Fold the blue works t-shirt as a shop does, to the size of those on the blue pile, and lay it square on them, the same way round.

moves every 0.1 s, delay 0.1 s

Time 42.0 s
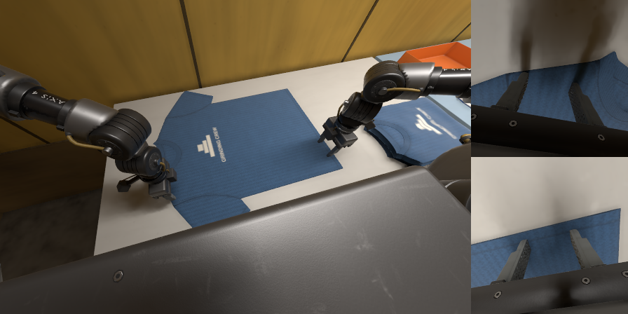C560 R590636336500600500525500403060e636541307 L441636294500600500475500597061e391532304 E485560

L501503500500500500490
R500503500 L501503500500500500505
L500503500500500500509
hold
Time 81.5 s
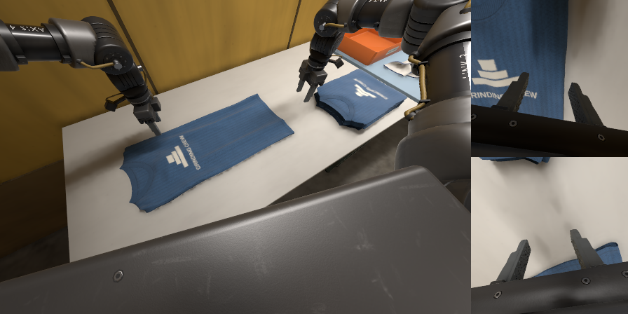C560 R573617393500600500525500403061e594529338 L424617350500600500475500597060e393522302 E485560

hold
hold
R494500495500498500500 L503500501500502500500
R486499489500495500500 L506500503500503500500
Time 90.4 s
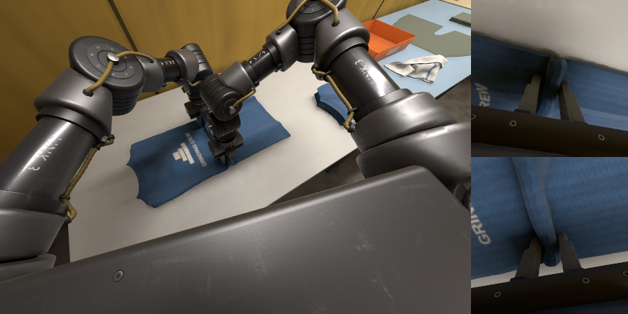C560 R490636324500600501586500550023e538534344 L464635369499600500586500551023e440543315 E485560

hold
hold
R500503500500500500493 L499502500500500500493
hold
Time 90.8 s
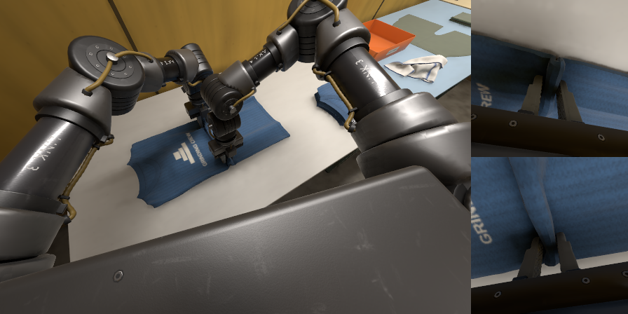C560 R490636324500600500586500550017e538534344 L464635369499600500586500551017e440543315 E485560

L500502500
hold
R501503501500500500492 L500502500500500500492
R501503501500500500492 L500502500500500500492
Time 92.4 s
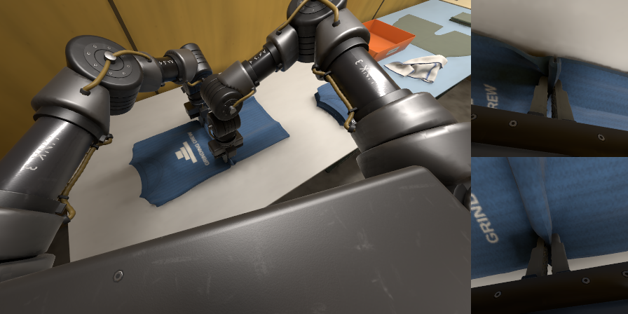C560 R490635324500600500586500550007e538534344 L464635369500600500586500551008e440543315 E485560

R500493500 L499492500
R499488499e500487498 L499488499
R498484498 L499484498
R498482498 L497482498
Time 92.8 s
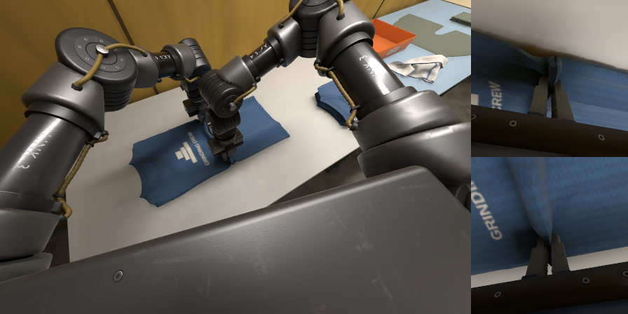C560 R489631323500600500586500550007e538530343 L463631369500600501586500551008e438539314 E485560

R498480498 L497479498
R497477498 L497477499
R496476498 L496476498
R496475497 L496475497
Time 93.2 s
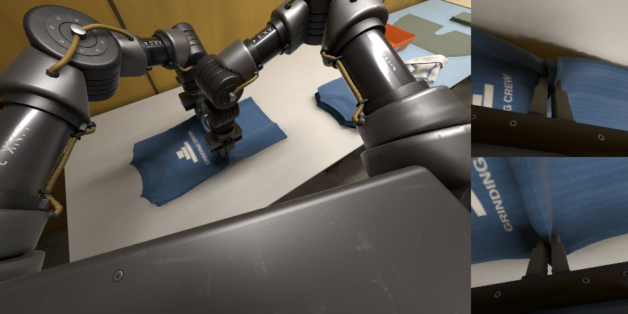C560 R488622323500600500586500550007e538523342 L462622368500600501586500551008e435533314 E485560

R496475497 L496475497
R496475497 L495476497
R495476497 L495476497
R495476497 L495476497
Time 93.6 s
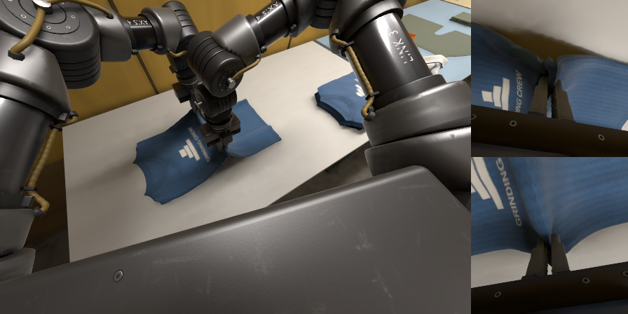C560 R487612321500600500586500550007e539515339 L460611367500600501586500551008e432525312 E485560

R494476496e499480492 L494476497
R494477496e498480491 L493476496
R493476496 L494476496
R493476496 L494476496
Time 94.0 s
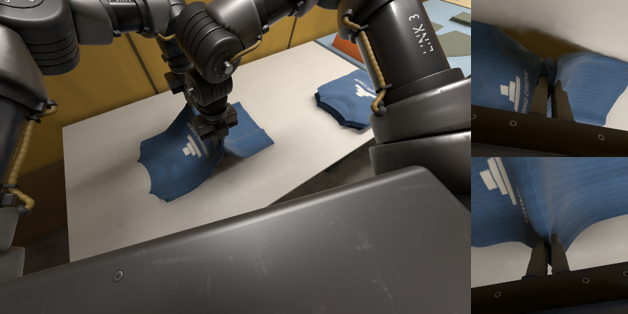C560 R484603320500600500586500550007e538509337 L457603366500600501586500551008e430520311 E485560

R493477496 L493477496
R493477495 L493477496
R493477495 L492477495
R492477495 L492477495e496481492
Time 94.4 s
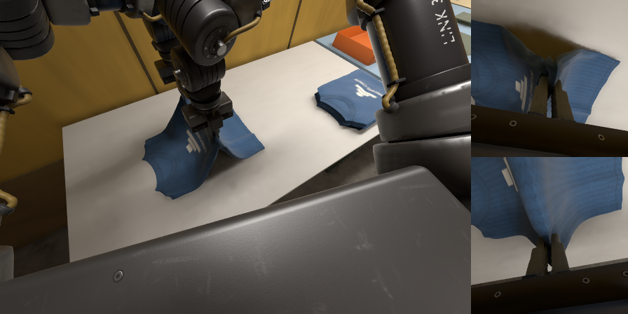C560 R481592318500600500586500550007e537501332 L454592364500600500586500551008e427512308 E485560

R492477495 L491476495e497480492
R492477494 L492477494e496482492
R491477495 L491477494
R490478495 L491478495
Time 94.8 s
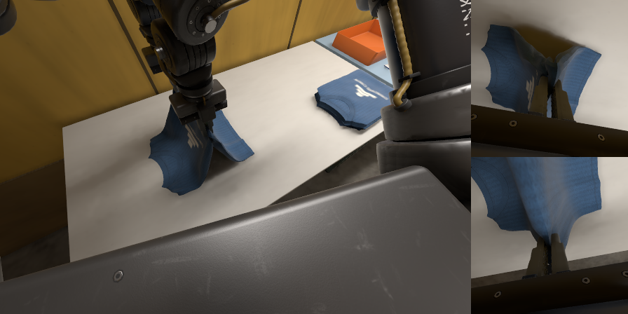C560 R477583316500600500586500550007e536495328 L451582362500600500586500551008e425504304 E485560

R490479494 L490479495
R491479494 L491479495e498484490
R492480495 L492480495e500482489
R493483495 L492482495
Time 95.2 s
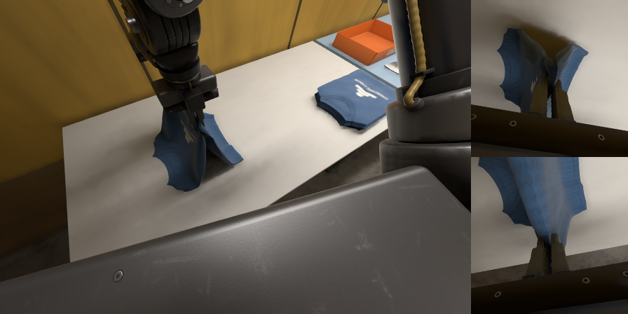C560 R474574314500600500586500550007e534490324 L447574360500600500586500550008e424497300 E485560

R493486496 L493486495
R494489497 L494489496
R495491498 L495491498
R497493498 L497493498
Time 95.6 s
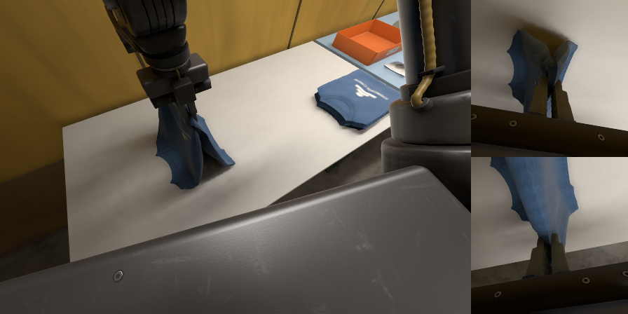C560 R471569313500600500586500550007e533487321 L444569358500600500586500551008e422494298 E485560

L499496499
hold
R500500500
hold
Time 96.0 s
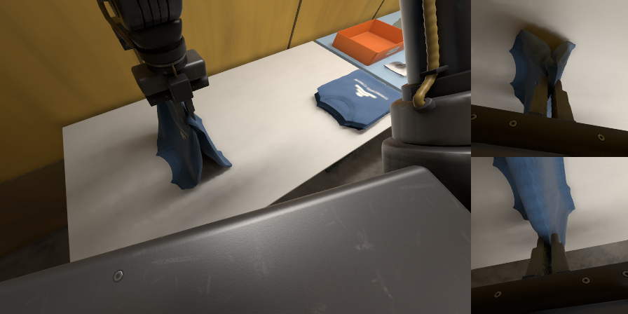C560 R471568312500600500586500550007e532487320 L444568358500600500586500551008e422493297 E485560

hold
hold
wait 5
R500498500 L500498500
R500494500e501492498 L500494500e501494500
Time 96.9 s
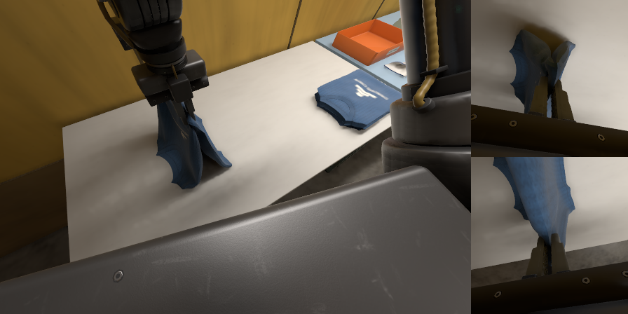C560 R471568312500600500586500550007e532487320 L444568358500600500586500551008e422493297 E485560

R500487500e501485499 L500487499e501486500
R500480499e501480500 L500480499e500480500
R500475498e501477499 L500475499e502477499
R500473499e501476498 L500473500e503477499
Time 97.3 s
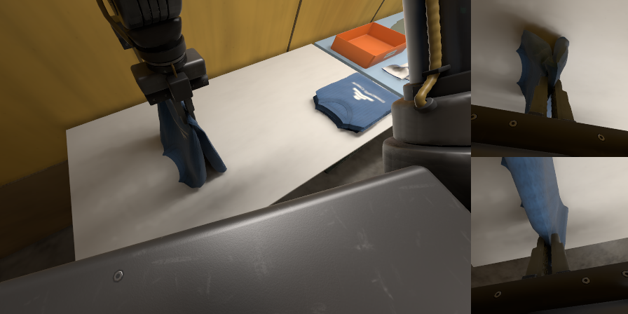C560 R471567312500600500586500550007e532486320 L444567358500600500586500551008e423493297 E485560

R500476500e501477499 L500476500e502478500
R500477500e501478500 L500477500e501478500
R500480500e500480501 L500480500e500479500
R500479500e500479501 L500479500e500479500
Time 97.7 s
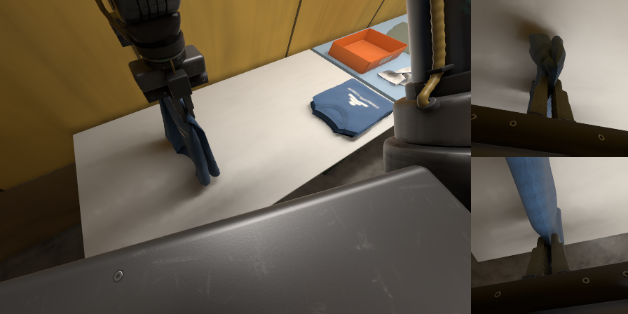C560 R471566312500600500586500550007e533485319 L444566358500600500586500551008e423492297 E485560

R500479500e500479500 L500479499e500479500
R500479500e501479500 L500479499e500479500
R500479499e501479500 L500479499e501479500
R500479499e501479500 L500479500e501480500
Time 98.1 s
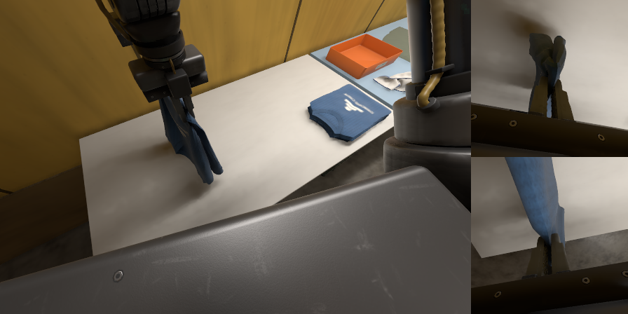C560 R471566312500600500586500550007e533485319 L444566358500600500586500551008e423492297 E485560

R500480500e500480501 L500480500e500480501
R500481500e500480501 L501481500e500480501
R500483500e500481502 L500483500e498481501
R500488500e499485503 L500488500e498485502
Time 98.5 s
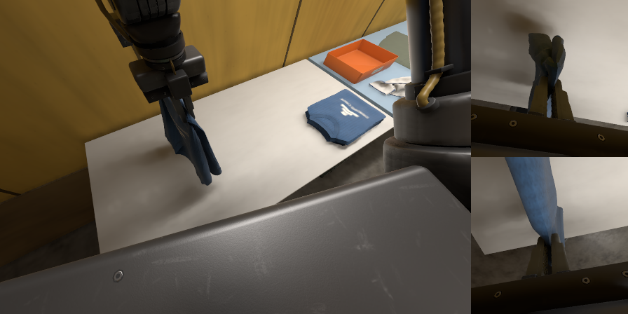C560 R471567313500600500586500550007e532486319 L444567358500600500586500551008e423493297 E485560

hold
hold
hold
hold
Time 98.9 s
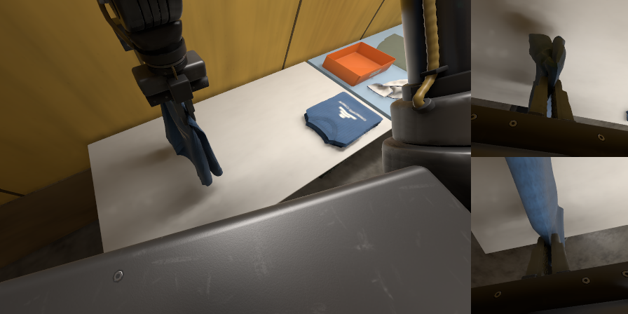C560 R471568312500600500586500550007e532487320 L444568358500600500586500551008e423493297 E485560

hold
hold
R500499499 L500499499
hold
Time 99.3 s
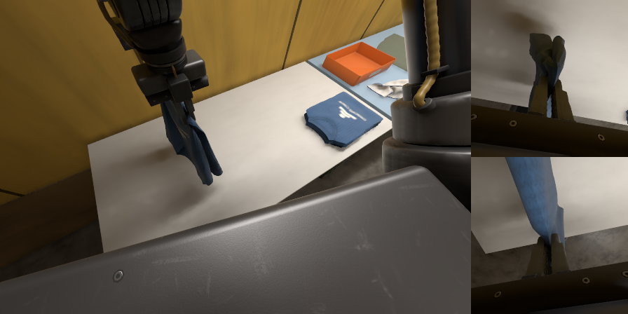C560 R471568313500600500586500550007e532486320 L444568358500600500586500551008e422493297 E485560

hold
hold
hold
hold
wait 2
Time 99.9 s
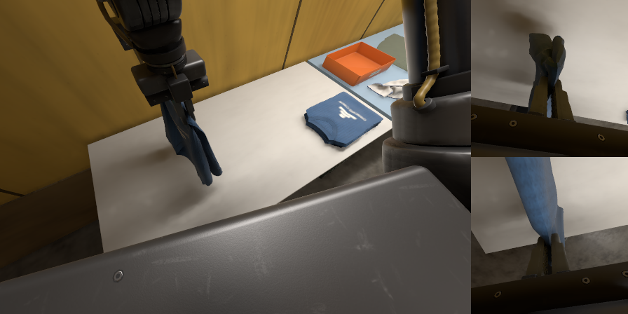C560 R471568312500600500586500550007e532486320 L444568358500600500586500551008e422493297 E485560

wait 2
R499500497500499501500 L499499497
R498499494499499501500 L497499494499499501500
R497499491498498502500 L494499490498498502500
R496500489498498502500 L492500487498498502500
R495500487498498502500 L491500484498498502500
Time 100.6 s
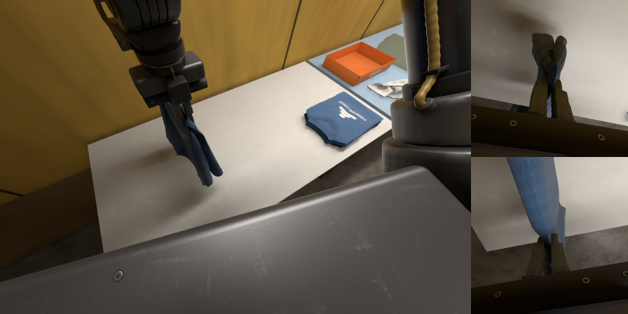C560 R470568310499600499586502552007e532487320 L443568356498600499586502552008e421492296 E485560

R493500484498497503500 L489499481497497503500e490491490
R492499481497497503500 L487499477497496503500e491487488
R492499479496496504500 L486499475497496504500
R492499477496496504500 L484499473496496504500
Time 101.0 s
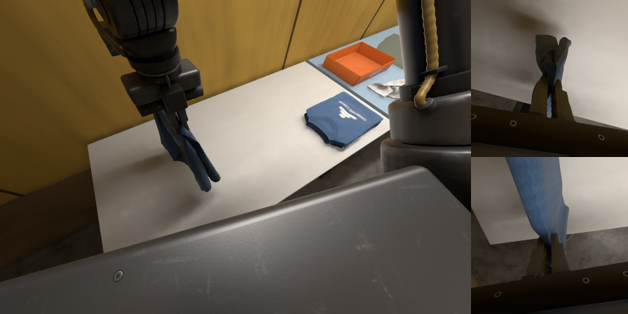C560 R467568303494600495583507555007e531488321 L437568347494600495583507556008e415488291 E485560

R491500477496496504500 L483499472495496504500
R490500477496496504500 L483500472495496504500e490489487
R489500476496495505500 L483500471496495505500e492486485
R490499476496495505500 L484499470496495505500e491489486
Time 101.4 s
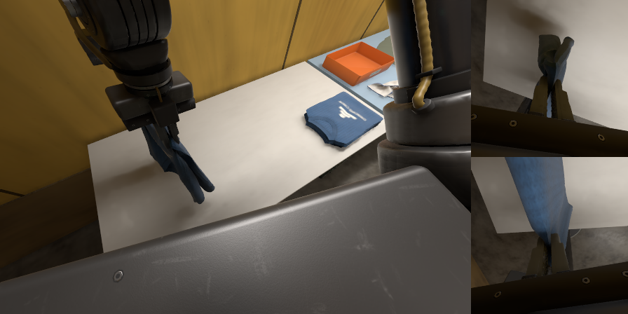C560 R463568294489599489579515560007e530490322 L430568336489599489579516560008e410484286 E485560

R491499476495495504500 L484498470496495504500
R491499476495495504500 L484499470495495504500
R490500477496496505500 L483500471495495504500
R489500477496496505500 L483500471495496505500e495489486
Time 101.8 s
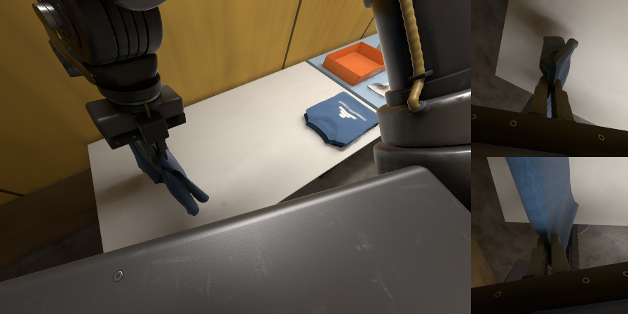C560 R458568284484597482573524564007e527493323 L423568324484597483573524564008e404481282 E485560

R490500476496495504500 L484499471496496505500e498487484
R491499476496495504500 L484498470496495505500e495490485
R491499476496495505500 L484499470496495504500e490495488
R489499476495495505500 L484500471495495504500
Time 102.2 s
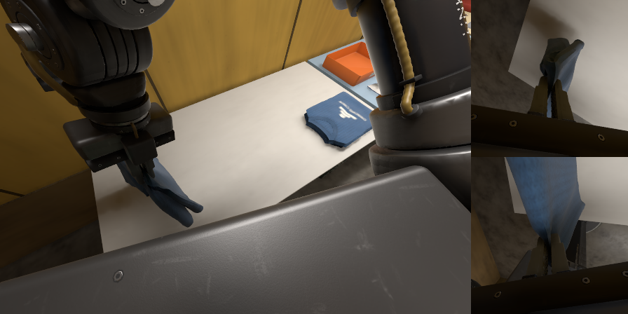C560 R455568276480595477568530567007e524495323 L417568313479595477568531566007e403478277 E485560

R488500477495495505500 L483500471495495504500
R489500478496496504500 L483500471495496504500
R490500477496496504500 L484499470496496505500
R491499477496496504500 L486499471496496505500
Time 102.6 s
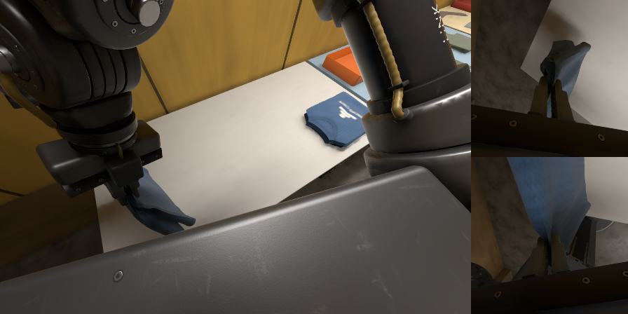C560 R450568265475592469561539569007e518498322 L409568300476592469561539568007e396476271 E485560

R491499478496496505500 L486499473496495504500
R492499482496496504500 L488499477496496503500
R493500485497496503500 L489499480497497503500
R493500487497497503500 L491500483497497503500
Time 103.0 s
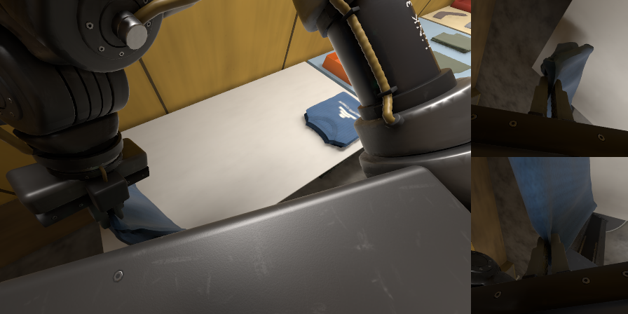C560 R446568257472589463554546570007e514501322 L404568289473589463555546570007e392476267 E485560

R495500488498498503500 L492500485498497503500e498497494
R497499491498498502500 L494499488498498502500
R498499493 L497499492
R499499496499499501500 L499499496
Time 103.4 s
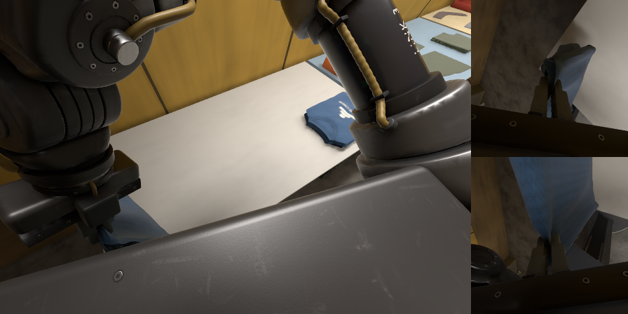C560 R444568252471587460551550570007e511503322 L400568283471587460551549570007e391475265 E485560

R499500499
L500500500499500501500
L500500500
hold
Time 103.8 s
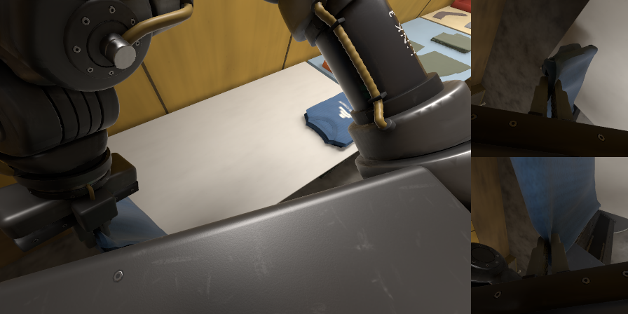C560 R443568252471586459550550571007e511503322 L400568283471586459551550570007e391475265 E485560

hold
hold
hold
hold
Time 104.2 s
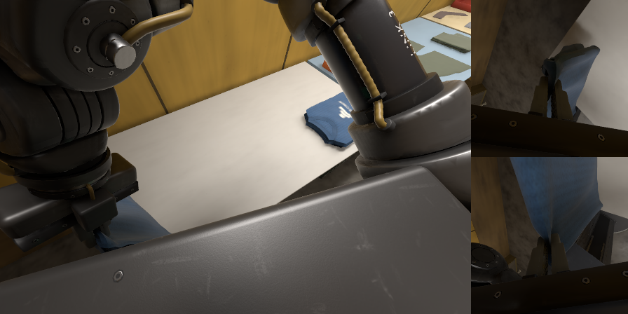C560 R443568252471586459550550571007e511503322 L400568283471586459551550570007e391475265 E485560

hold
hold
hold
hold
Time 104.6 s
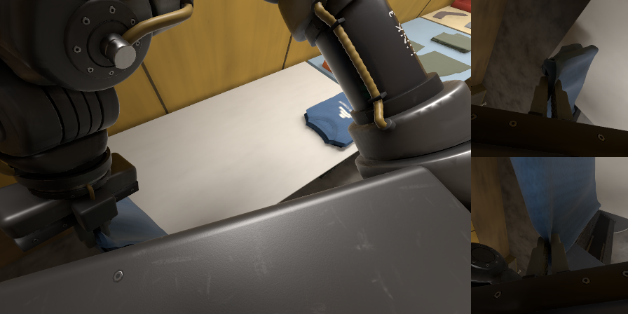C560 R443568252471586459550550570007e511503322 L400568283471586459551550570007e391475265 E485560

hold
hold
hold
hold
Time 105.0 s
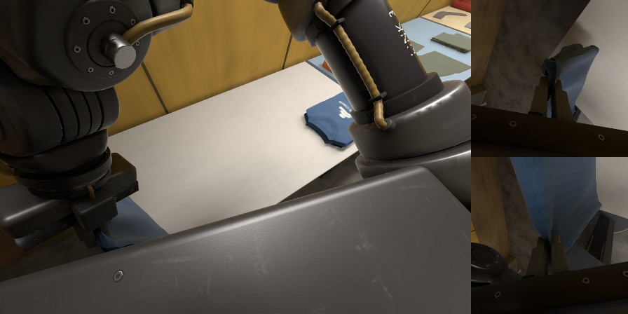C560 R443568252471586459550550570007e511503322 L400568283471586459551550570007e391475265 E485560

hold
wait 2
B496500495
B488500482
B477501464
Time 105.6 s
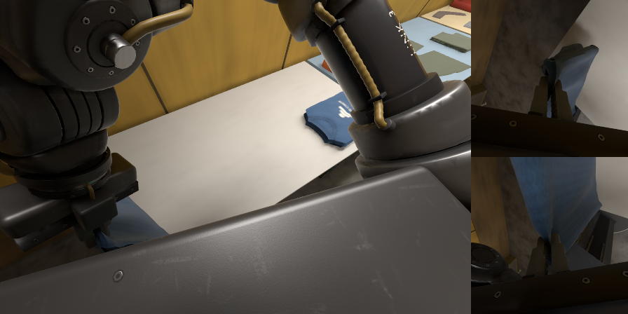C560 R443568252471586459550550570007e511503322 L400568283471586459551550570007e391475264 E485560

L503498497 B466502447
R505498496 L505497497 B458503436
R505498497 B453503430
B451504427
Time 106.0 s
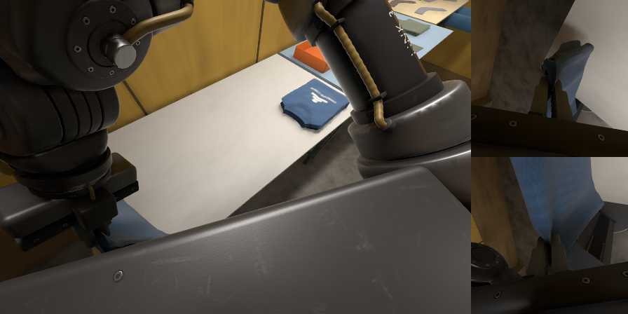C560 R443568252471586459550550570007e511503321 L400568283471586459551550570007e391475265 E485560

R499500499500501500500 L499500499 B452504429
B456503435
B461503444
B471502457
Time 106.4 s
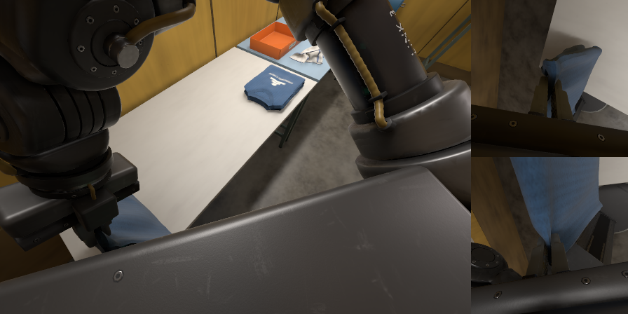C560 R443568252470586460550550570007e511503322 L400567283470586459551550570007e391475266 E485560

B480501474
L497501502 B491501489
R496501502 L496502501 B500501493
B506501487
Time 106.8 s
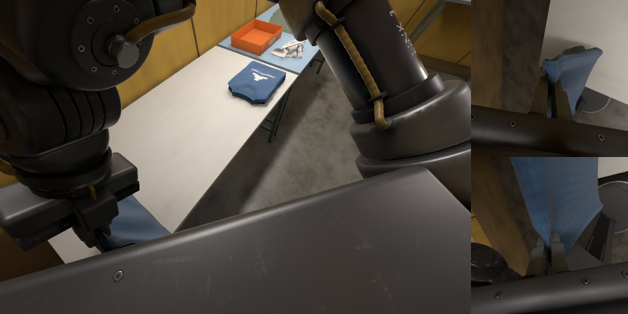C560 R443568252470586460550550570007e511503323 L400567283470586459551550570007e391475266 E485560

B510501475
L503499503500500500500 B515500464
R504499502 B518500453
B521500445
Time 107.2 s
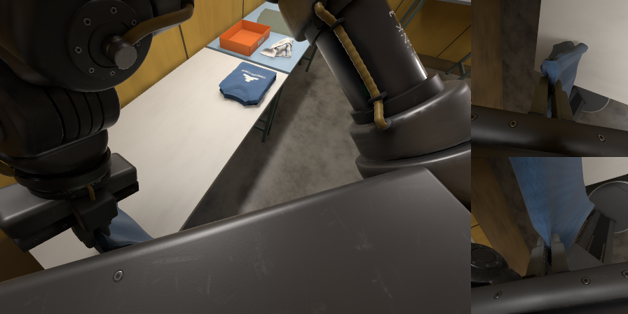C560 R443568252470586460550550570007e511503322 L400568283471587459551550570007e391475265 E485560

B524499436
B526499429
B528499424
L502499501 B530498421
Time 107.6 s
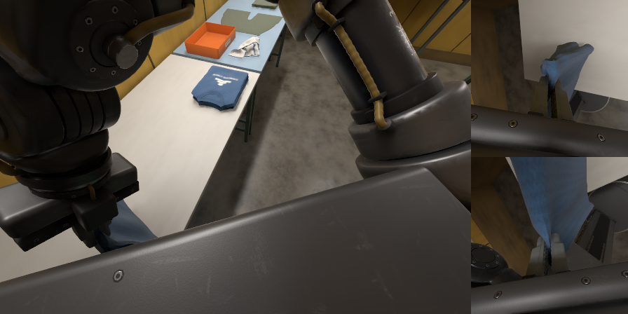C560 R443568252470586459551550570007e512503322 L400568283471587459551550570007e391475265 E485560

B532498415
B531498417
L501500501500501500500 B531498417
R501499499 L501499499 B530498418
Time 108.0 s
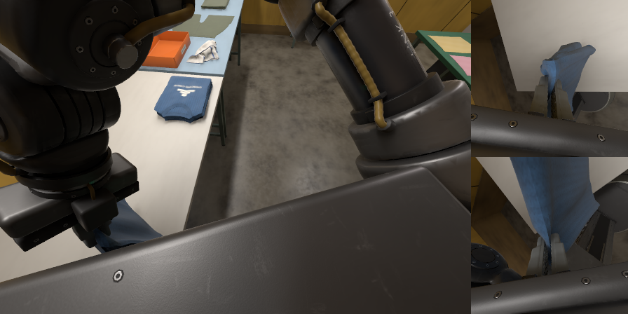C560 R443568252470586459550550570007e512503321 L400568283471587459551550570007e391475265 E485560

B529498420
B528498425
B526498431
B523498438
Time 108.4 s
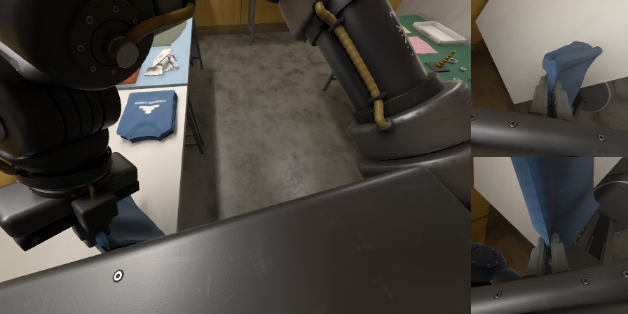C560 R443568252470586459550550570007e512503322 L400568283471587459551550570007e391475265 E485560

L500500499 B520499447
B516499459
B512499469
L499499496 B508499479
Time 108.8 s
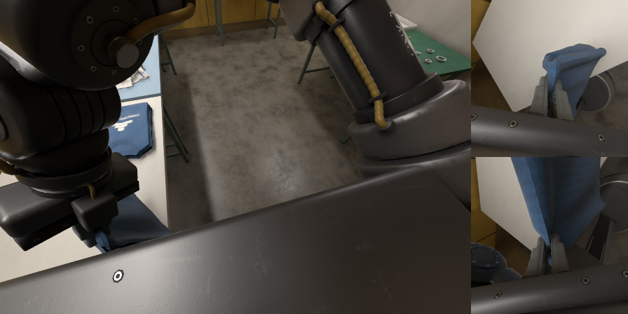C560 R443568252470586459550551570007e512503321 L400568283470586459551550570007e391475264 E485560

B505499490
R499500498 B506500499
B514500501
R499500500 B527500501
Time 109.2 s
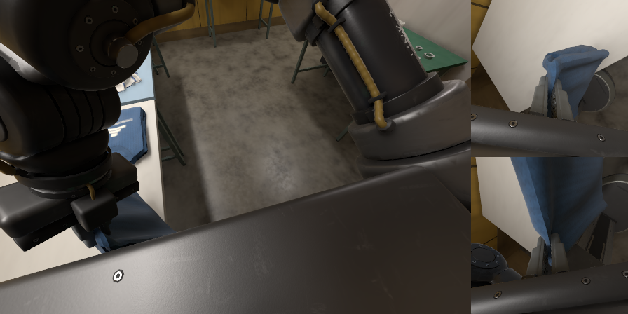C560 R443568252470586459550550570007e511503322 L400567283470587460551550570007e391475265 E485560

B539500500
B549500500
B557500500
B563500500
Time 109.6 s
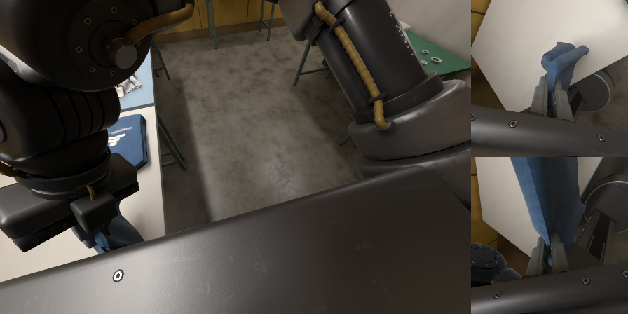C560 R443568252470586460550550570007e512503319 L400568283471587460551550570007e391475262 E485560

L500500500500499500500 B563500500
B562500500
L501499498500500500500 B560500500
B553500500
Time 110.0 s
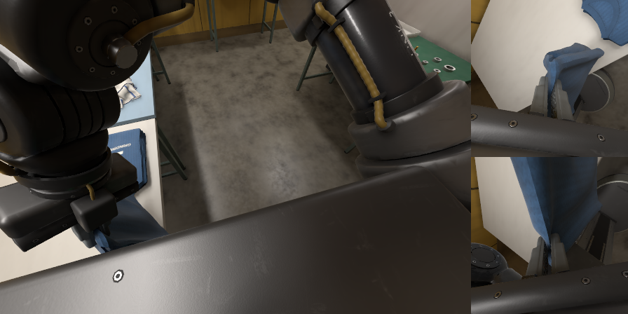C560 R443568252470586459550550570007e512503321 L400568283471587459551550570007e391475264 E485560

B545500500
L501499497 B534500500
B521500500
R502499494501500500500
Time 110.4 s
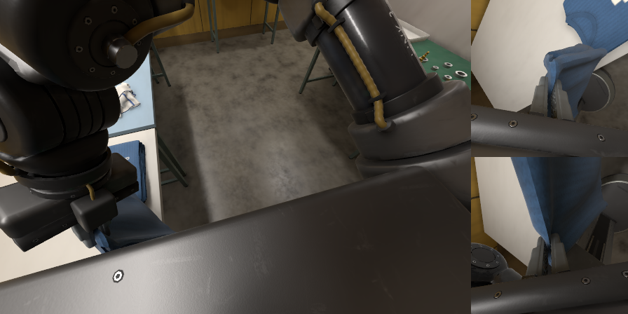C560 R443568251470586459550551570007e512503320 L400568282471586459551550570007e391475263 E485560

hold
hold
hold
hold
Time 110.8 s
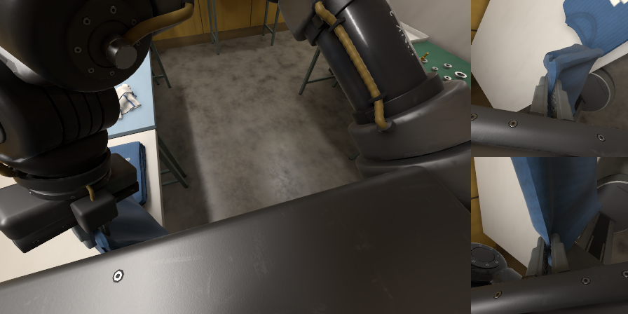C560 R443568252470587460550550571007e511503322 L400567283471587460551550570007e390475266 E485560

hold
hold
hold
hold
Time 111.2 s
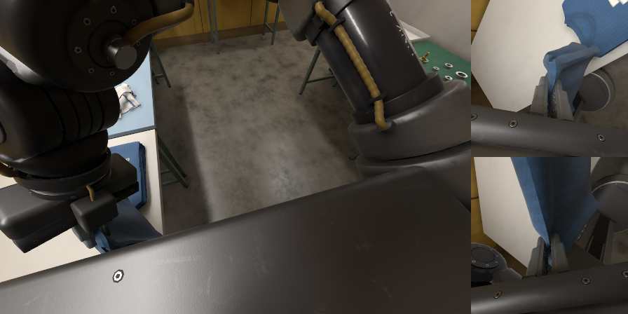C560 R443568252470587460550550570007e511503321 L400568283471587459551550570007e391475265 E485560

hold
hold
hold
hold
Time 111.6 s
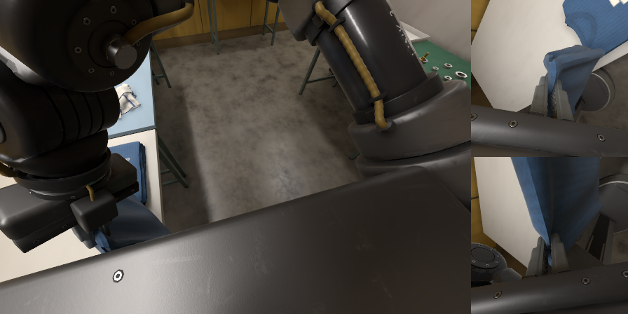C560 R443568252470587460550550570007e511503321 L400568283471587459551550570007e391475265 E485560

hold
hold
hold
hold
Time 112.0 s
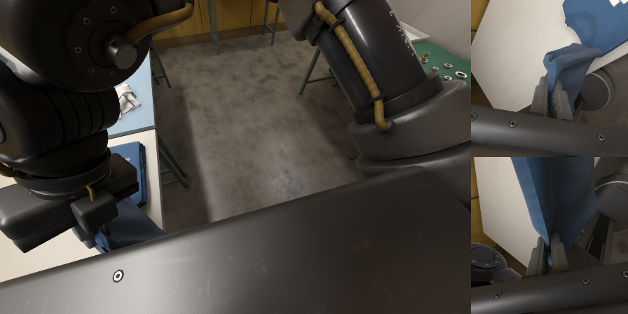C560 R443568252470587460550550570007e511503322 L400568283471587459551550570007e391475265 E485560

hold
hold
hold
hold
